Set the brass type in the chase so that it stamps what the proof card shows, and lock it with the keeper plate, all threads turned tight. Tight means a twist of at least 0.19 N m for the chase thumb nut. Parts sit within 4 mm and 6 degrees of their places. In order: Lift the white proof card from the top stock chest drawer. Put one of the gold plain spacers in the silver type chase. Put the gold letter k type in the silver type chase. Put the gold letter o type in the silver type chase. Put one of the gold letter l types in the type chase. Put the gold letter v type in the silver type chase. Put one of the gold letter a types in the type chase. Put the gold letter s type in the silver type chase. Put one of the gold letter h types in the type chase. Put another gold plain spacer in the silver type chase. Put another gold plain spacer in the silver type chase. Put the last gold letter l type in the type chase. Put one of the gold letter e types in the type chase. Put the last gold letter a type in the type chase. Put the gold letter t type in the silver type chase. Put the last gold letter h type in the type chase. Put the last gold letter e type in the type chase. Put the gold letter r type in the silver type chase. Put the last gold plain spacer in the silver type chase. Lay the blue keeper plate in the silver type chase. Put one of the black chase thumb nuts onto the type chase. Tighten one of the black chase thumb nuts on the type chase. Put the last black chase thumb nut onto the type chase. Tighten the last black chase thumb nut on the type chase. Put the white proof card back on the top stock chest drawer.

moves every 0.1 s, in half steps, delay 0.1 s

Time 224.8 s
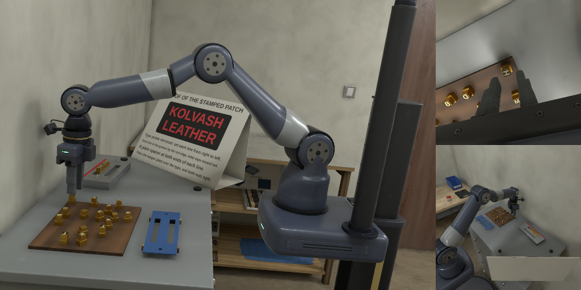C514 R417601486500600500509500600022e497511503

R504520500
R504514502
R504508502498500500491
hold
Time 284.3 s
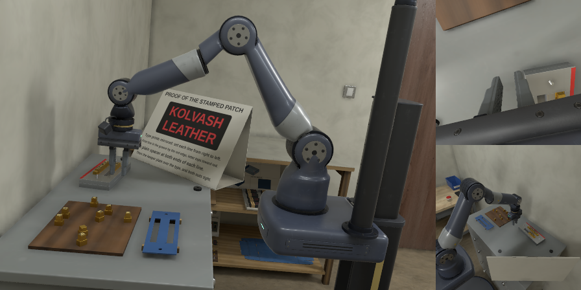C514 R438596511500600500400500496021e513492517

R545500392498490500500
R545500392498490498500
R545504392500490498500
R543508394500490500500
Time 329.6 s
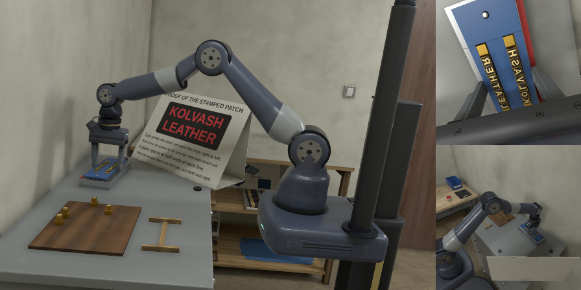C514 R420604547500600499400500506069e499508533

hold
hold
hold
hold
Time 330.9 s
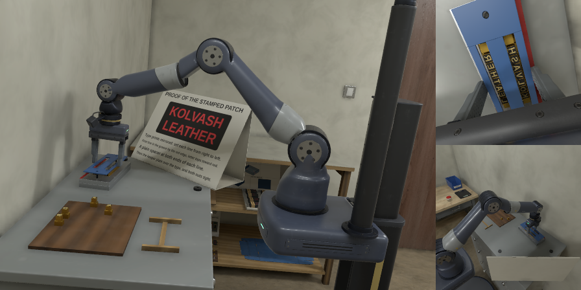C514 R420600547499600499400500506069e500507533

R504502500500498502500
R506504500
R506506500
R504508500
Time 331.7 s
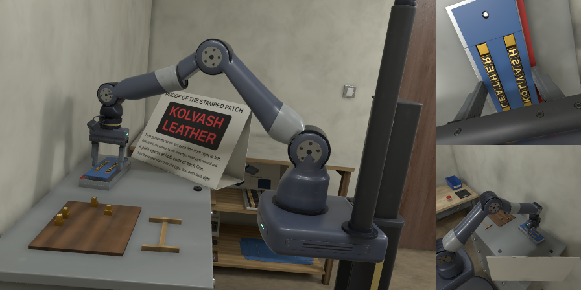C514 R420604547499600499400499505069e500507533

R504508500
R504506500
R504506500
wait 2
R504496500
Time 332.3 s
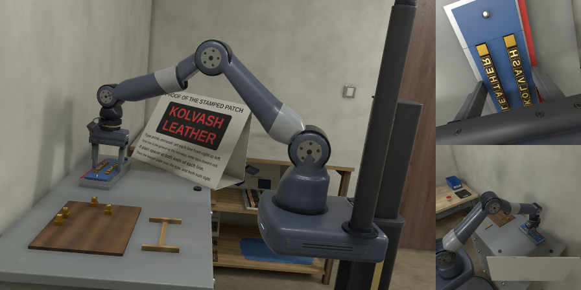C514 R420605547499600500400499505069e499508533

R504488500
R504482500
R504482500
hold
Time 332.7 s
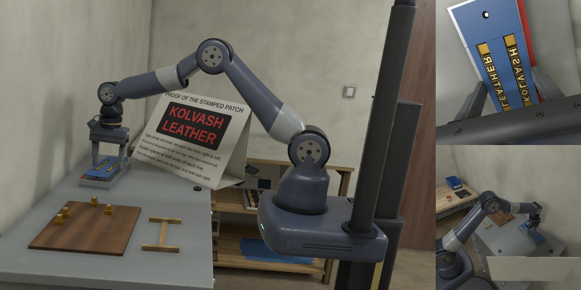C514 R421602547499600499400499506069e500507533

hold
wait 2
R502498500
R502500500
R504504500
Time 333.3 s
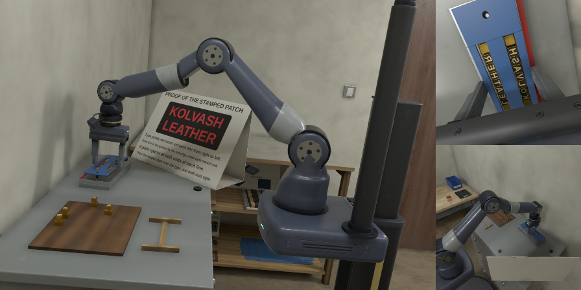C514 R420601547499600499400499505069e500507533

R504508500500502502500
R504508500
R504508500500500500500
R504510500
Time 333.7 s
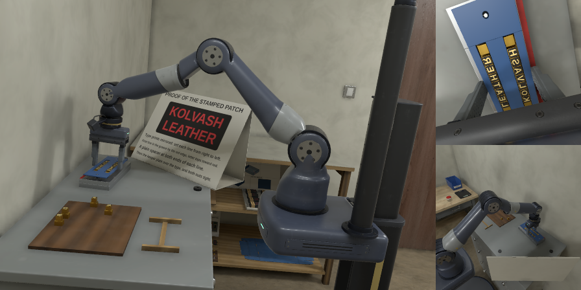C514 R420603547498600499400498506069e500507533

R502510500
R502508502
hold
R504506500
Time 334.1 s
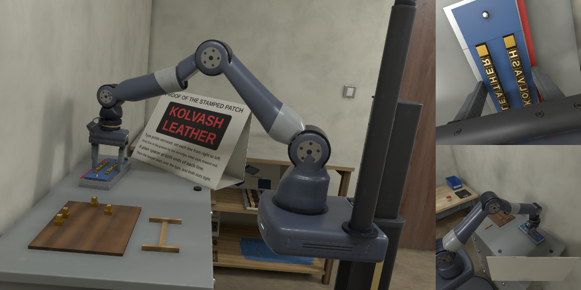C514 R420605547499600499400499506069e499508533

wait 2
R504496500
R504488502
R504482502
R504484500
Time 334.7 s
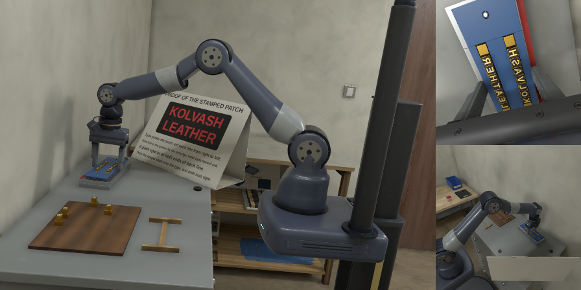C514 R420603547499600499400499506069e500507533

hold
hold
hold
R502498500
R502496500
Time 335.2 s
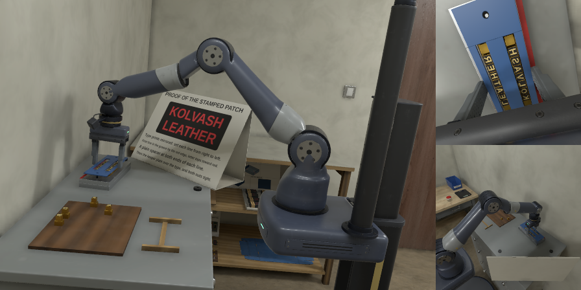C514 R420602547499600499400499506069e500507533

R504498500
R504504500
R504508502
R504510502
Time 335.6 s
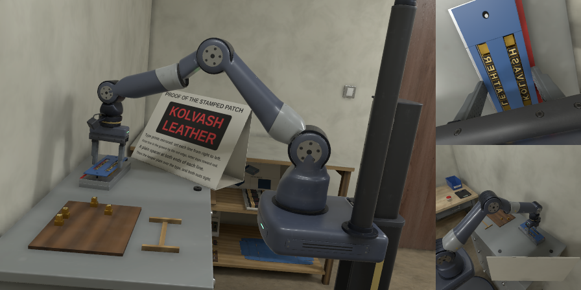C514 R420602547499600499400499506069e500507533

R504508500
R504510500
R504510500
R504508500
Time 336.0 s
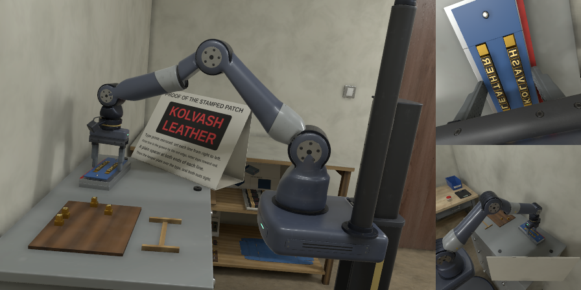C514 R420604547498600499400499506069e500507533

R504506500
hold
hold
R504496500
R504488500
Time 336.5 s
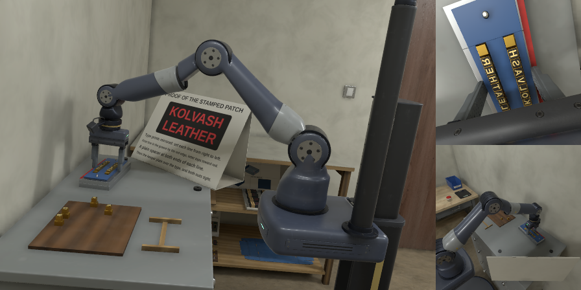C514 R420605547499600500400499506069e499508533

R502482500
R504484500
R502490500
hold
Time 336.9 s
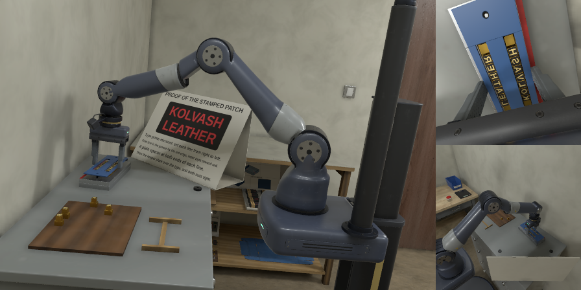C514 R420602547498600499400499506069e500507533

hold
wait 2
R506498500
R506498500502500498500
R504500500
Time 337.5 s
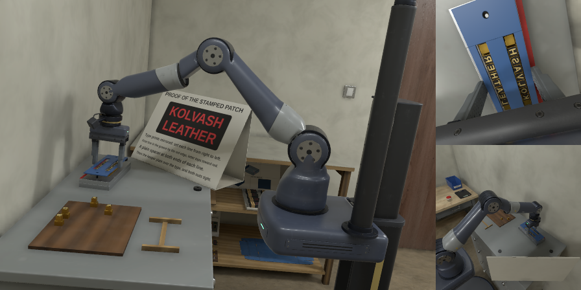C514 R421601547499600500400499506069e500506533

R502506500500500500500
R504508502
R504510502
R504510500
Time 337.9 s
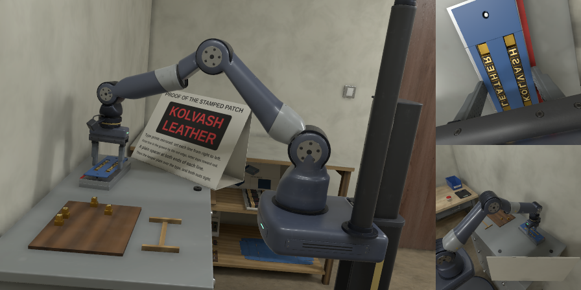C514 R421603547499600500400499506069e500507533

R504510500
R504508500
R502506500
hold
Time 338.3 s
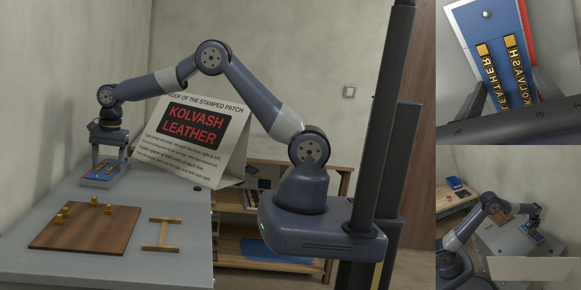C514 R421605547500600500400500506069e499508533

hold
R502496500
R504486500
R504480500
R504484500
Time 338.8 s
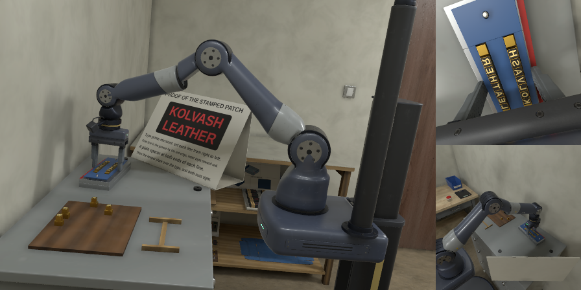C514 R420604547499600500400499506069e499508533

R502490500
R504496500
hold
hold
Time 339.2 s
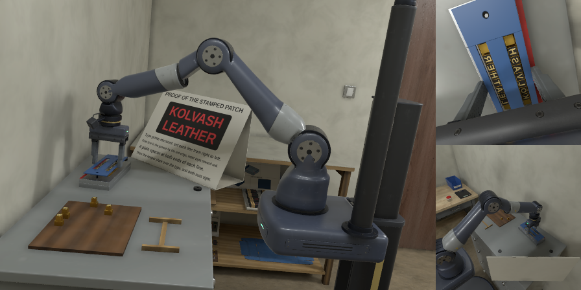C514 R420601547499600500400499506069e500507532

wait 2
R502500502498500500500
R502502502
R504506500
R504508500
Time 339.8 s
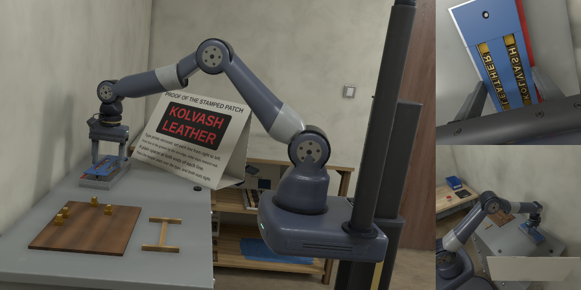C514 R420602547499600499400499506069e500507533

R504508500
R504508500
R504510500
R502508500
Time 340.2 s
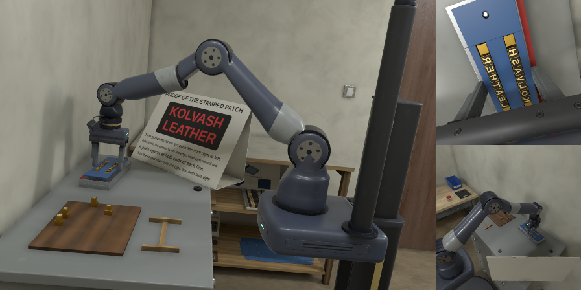C514 R420604547499600499400499506069e499508533

R502504500
R504502500
R504502500500500502500
hold
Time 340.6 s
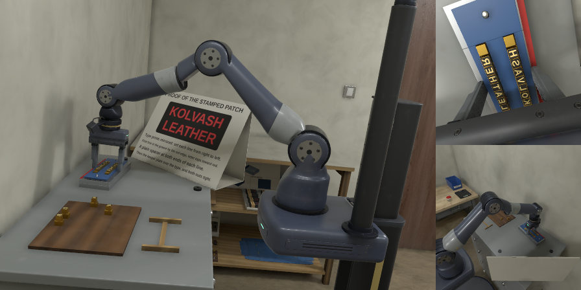C514 R420605547500600499400500506069e499508533

hold
R504504500500500500510
R504500500
R504488500
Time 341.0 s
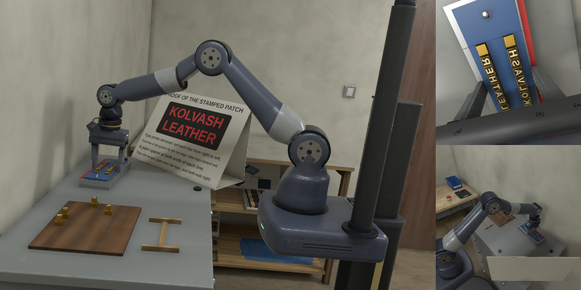C514 R420605547499600500400499506075e499508533

R504474502500500502460
R505468516500498502460
R506472534500494500464
R505480560500490500500
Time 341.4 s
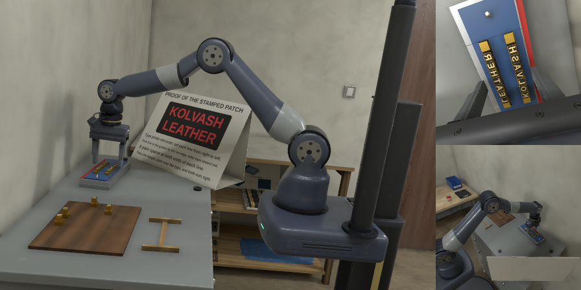C514 R421600548499600500400499505065e501506533

R506486582500486500500
R504492596500484500500
R505498600500484500500
R507502600502482500500
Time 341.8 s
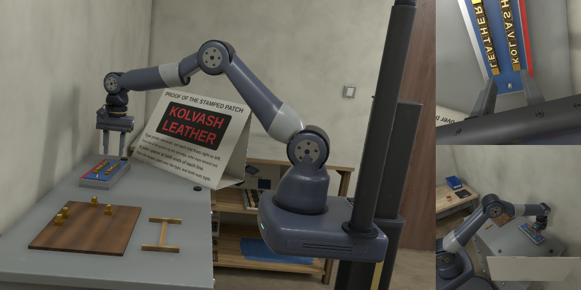C514 R421596565499600499400499495038e501509541

R507504600502482500500
R508514598502484500500
R508524590502486500500
R507536568502488500500
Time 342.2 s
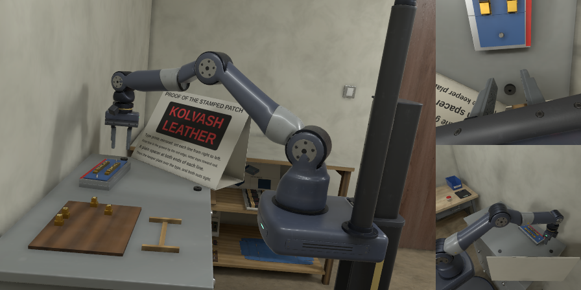C514 R421598587500600500402500482038e499517552

R506542540500492500500
R505528518
R506510504
hold
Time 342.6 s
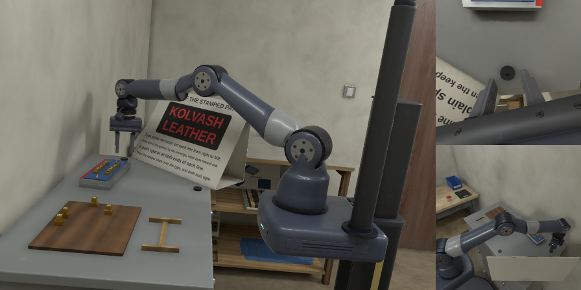C514 R422605598500600499403500476038e497526559

hold
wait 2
R504500496
hold
hold
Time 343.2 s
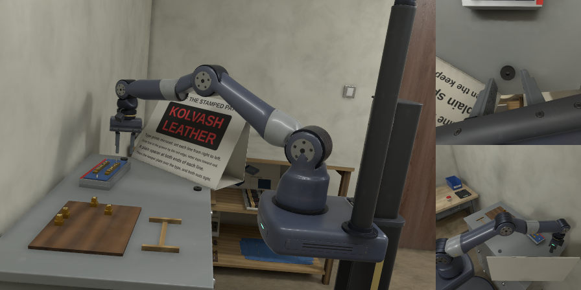C514 R422605598500600500403500476038e497526558

hold
R506512498
R508524498
R508528498
R506524498
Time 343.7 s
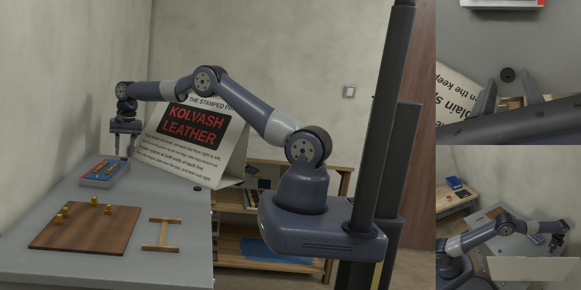C514 R422607597500600500403500476038e497527559

R504516498
R504508498500500500477
hold
hold
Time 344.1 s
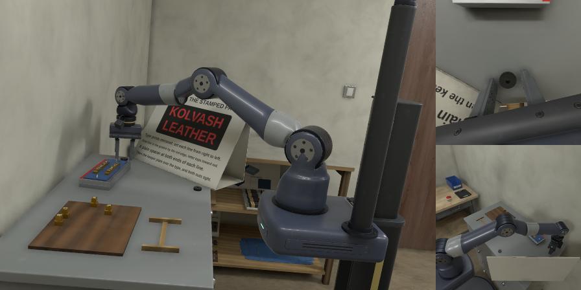C514 R422611597500600500403500476035e497528559

hold
R506498498
R506490498
R506476498
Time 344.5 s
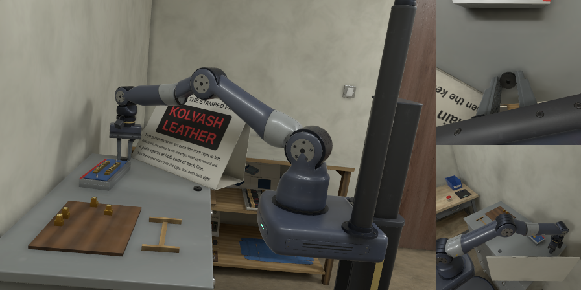C514 R422611597500600500403500476025e497528559

R506460498
R506452496500498500500
R505460484500488500500
R504472464500474500500
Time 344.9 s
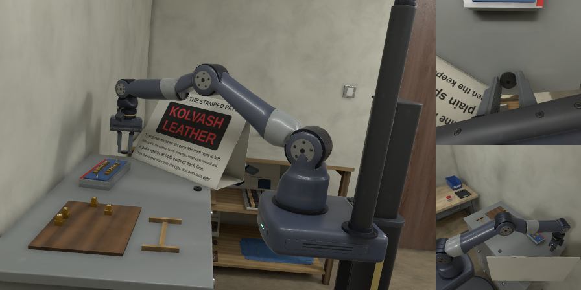C514 R422603597500600500403500476025e498525558

R503480438502454502500
R504486416502438502500
R504492406500430500500
R504498410500432500500
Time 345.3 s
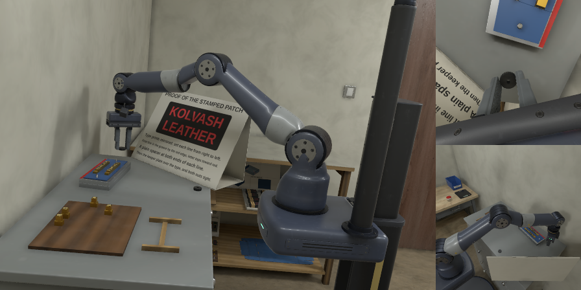C514 R422598585500600501416500446025e500515551

R503502432500448500500
R504502454500466500500
R505508478498484500500
R504510494
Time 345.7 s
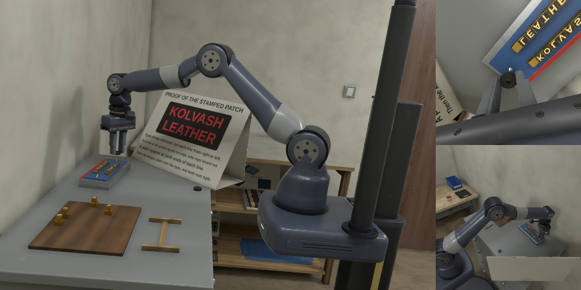C514 R422598570500600501444500417025e501510543

R504510500
R504506500500500500500
R504504500
hold
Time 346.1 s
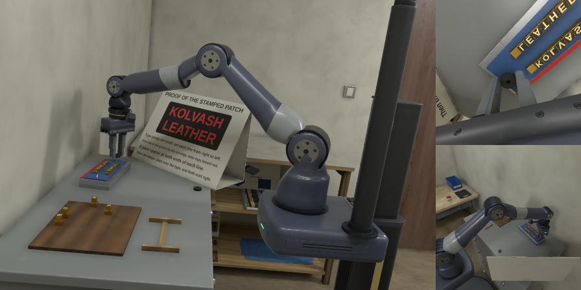C514 R422599569500600500446500416025e500510543

hold
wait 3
R504500502
hold
hold
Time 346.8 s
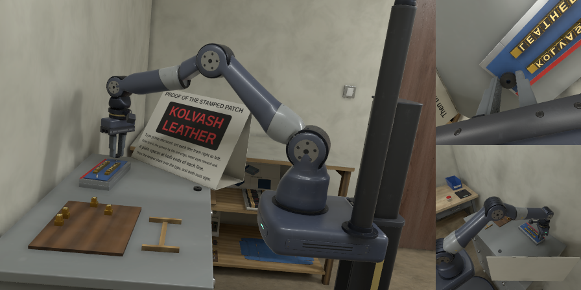C514 R422600569500600500446500416025e500510543

hold
R504504498
R504506498
R504508500
R504508500
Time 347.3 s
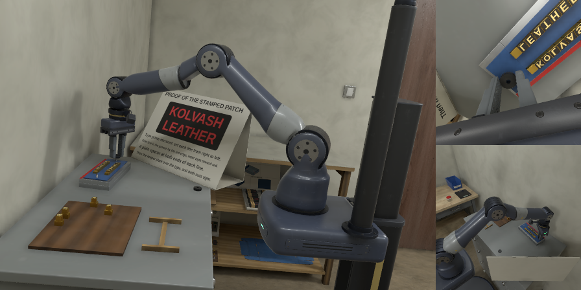C514 R422600569500600500446500416025e500510543

R504508500
R504508498
R504508500
R504506500
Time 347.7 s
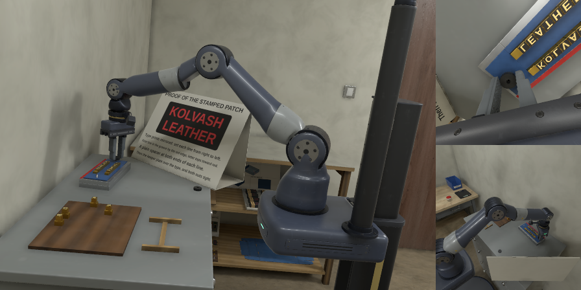C514 R422602569500600500446500416025e500511543

hold
hold
R504502500500528500500
R504502500500560500500
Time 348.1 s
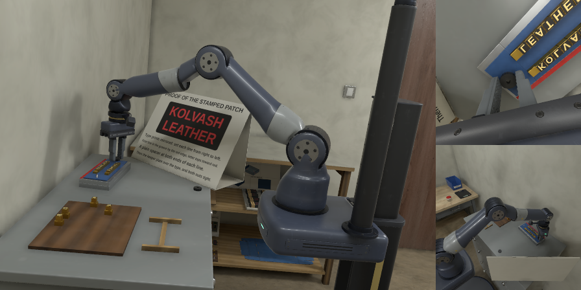C514 R422602569500600500444500417025e499511543

R504502500500588500500
R504502500500608500500
R504502500500612500500
R504502500500614500500
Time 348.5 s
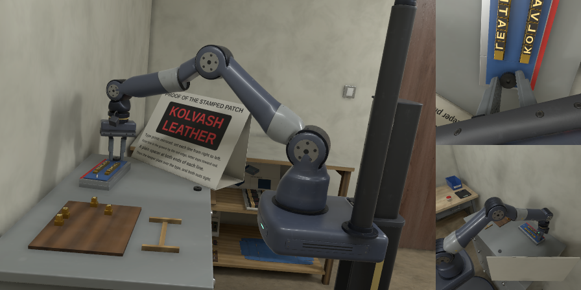C514 R422602569500600500404500473025e499511543

R504502500500618500500
R504502500498618500500
R504502500498614500500
R504502500500616500500
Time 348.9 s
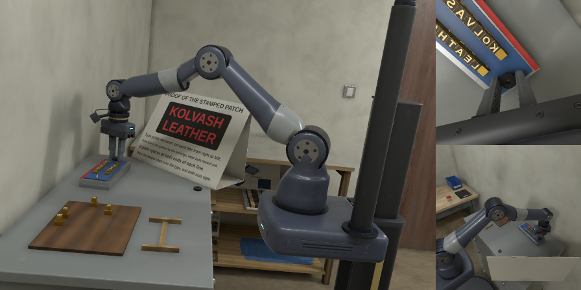C514 R422602569500600500418500557025e499511543

R504502500500616500500
R504502500498616500500
R504502500498618500500
R504502500498614500500
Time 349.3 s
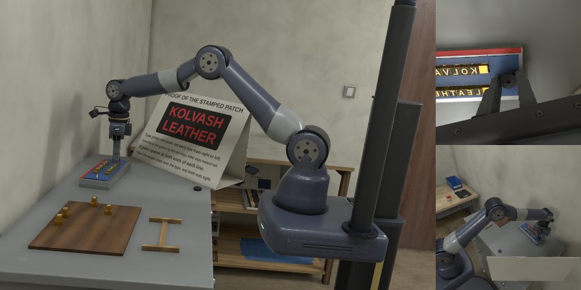C514 R422603569500600500492500600025e499512543

R504502500498616500500
R504502500498616500500
R504502500498614500500
R504502500498616502500
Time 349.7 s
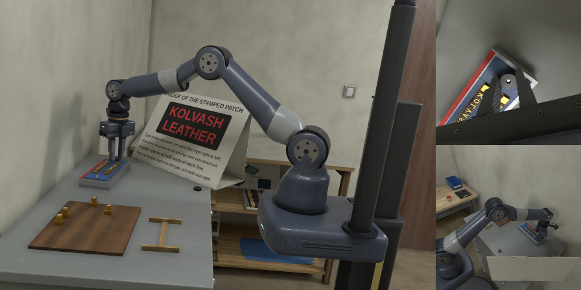C514 R422603569501600500571499570025e499512543

R504502500498618502500
R504502500498614502500
R504502500500616500500
R504502500500616500500
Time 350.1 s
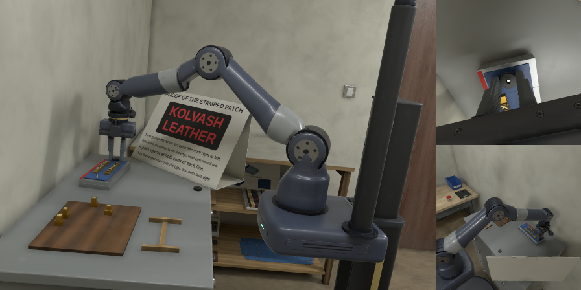C514 R422603569500600500599500489025e499512543

R504502500500616502500
R504502500500616500500
R504502500500616500500
R504502500500612500500
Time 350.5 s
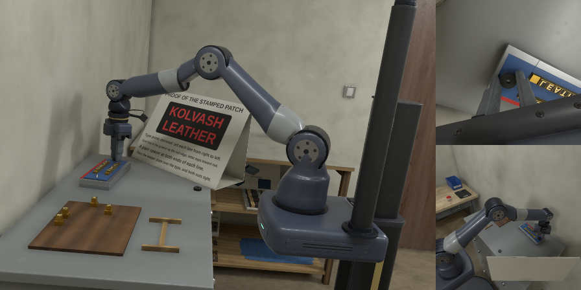C514 R422603569500600500555500417025e499512543

R504502500500596500500
R504502500500574502500
R504502500500542502500
R504502500500514500500
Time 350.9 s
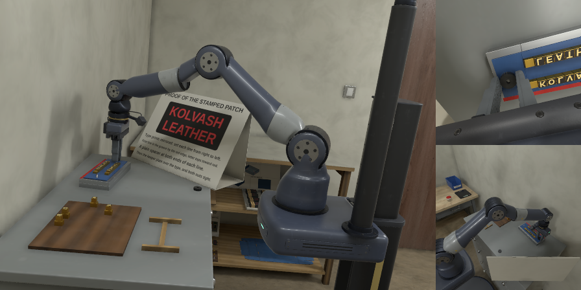C514 R422603569500600500494500400025e499511543

hold
hold
R504502500500500500510
R504502500500500500507
hold
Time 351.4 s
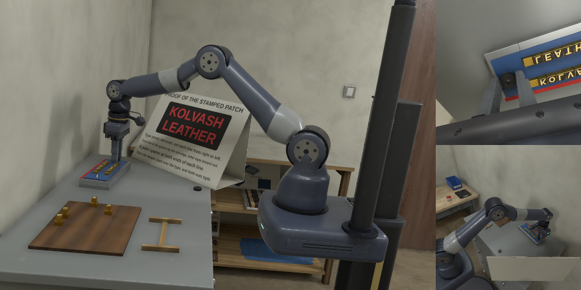C514 R422603569500600500491500400026e499511543

hold
R504500500500494500500
R504500500500470500500
R504500498500444500500
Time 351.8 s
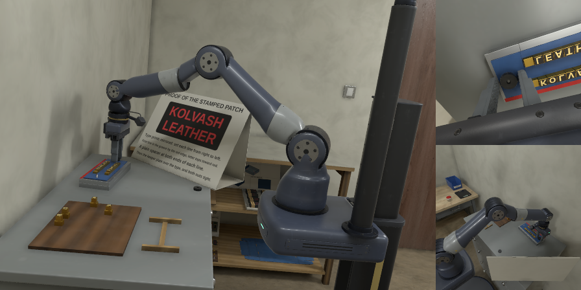C514 R422603569500600500493500400032e499511543

R504500498500414500500
R502500500500394500500
R502500500500384500500
R504502500500384500500
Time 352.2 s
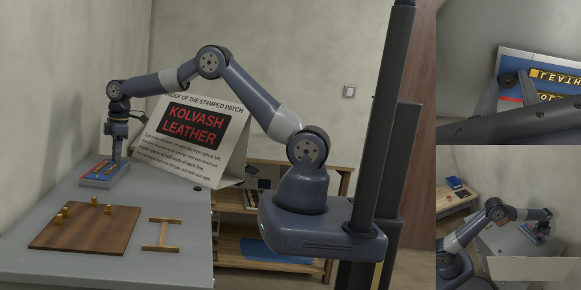C514 R422603569500600500551500414032e499512543

R504500500500384502500
R504500500500384502500
R504500500502386500500
R504502500502384500500
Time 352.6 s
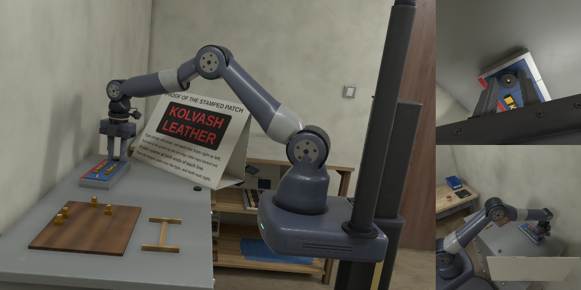C514 R422603569500600500599500485032e499511543

R504502498500382500500
R504500500500386500500
R504500500502382500500
R504500500502384500500
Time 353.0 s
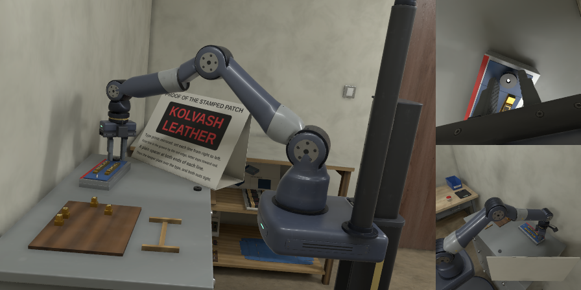C514 R422603569500600500575500566032e499512543

R504500498500386500500
R504502500500386500500
R504502500500384500500
R504502500502384500500
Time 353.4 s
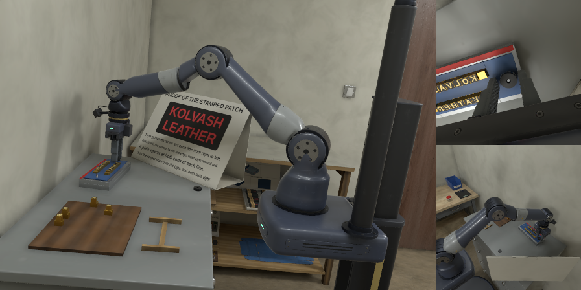C514 R422603569500600500496500600032e499511543

R504500500502386500500
R504500500500384500500
R504500500500384500500
R504502500500382500500
